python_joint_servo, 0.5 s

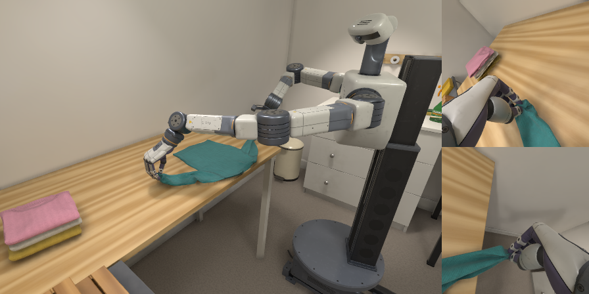R joints 96 33 -111 115 -122 95 -50, 511 -156 803, 0 0 -100, 71 -70 0, 0, tips 13 39 125, 22 50 126, 3 49 126, -12 47 121, -27 49 109. L joints 86 42 -93 47 61 -61 57, 741 483 828, -1 0 -100, -74 -67 1, 0, tips 15 -39 125, 21 -52 126, 2 -49 126, -12 -46 122, -28 -49 109. Torso joints 577. Base. Camera 231 1142 1315, 33 -85 -42, -93 -36 1
right.servo_j([1.671, 0.568, -1.939, 2.012, -2.133, 1.662, -0.865])
right.gripper.move(0.000)
right.move_thumb(0.013, 0.039, 0.125)
right.move_index(0.022, 0.050, 0.126)
right.move_middle(0.003, 0.049, 0.126)
right.move_ring(-0.012, 0.047, 0.121)
right.move_little(-0.027, 0.049, 0.109)
left.servo_j([1.499, 0.727, -1.617, 0.823, 1.072, -1.068, 0.989])
left.gripper.move(0.000)
left.move_thumb(0.015, -0.039, 0.125)
left.move_index(0.021, -0.052, 0.126)
left.move_middle(0.002, -0.049, 0.126)
left.move_ring(-0.012, -0.046, 0.122)
left.move_little(-0.028, -0.049, 0.109)
torso.move(0.577)
base.move(0.000, 0.000, 0.000)

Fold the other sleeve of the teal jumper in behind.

right.servo_j([1.671, 0.568, -1.940, 2.012, -2.133, 1.661, -0.865])
right.gripper.move(0.001)
right.move_thumb(0.019, 0.076, 0.105)
right.move_index(0.018, 0.029, 0.115)
right.move_middle(0.005, 0.039, 0.120)
left.servo_j([1.607, 0.740, -1.627, 0.925, 1.088, -1.169, 0.984])
left.move_thumb(0.020, -0.075, 0.106)
left.move_index(0.019, -0.032, 0.116)
left.move_middle(0.005, -0.038, 0.120)
